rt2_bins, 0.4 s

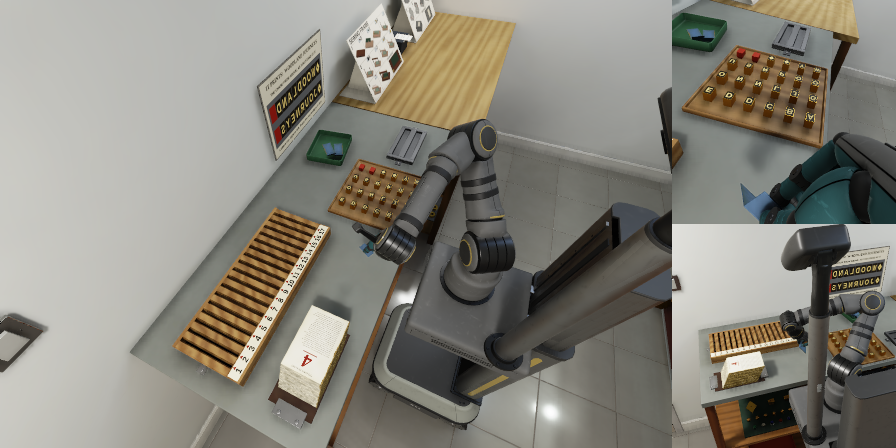R 335 79 158, 50 14 -85, -21 -94 -28, 0, tips 13 33 104, 17 42 105, 3 43 105. Base. Camera 196 510 887, 28 -52 -81, -90 -43 -4

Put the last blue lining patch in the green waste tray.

0 170 62 127 94 139 182 255 128 128 128 128 128 128 128 128 128 128 128 128
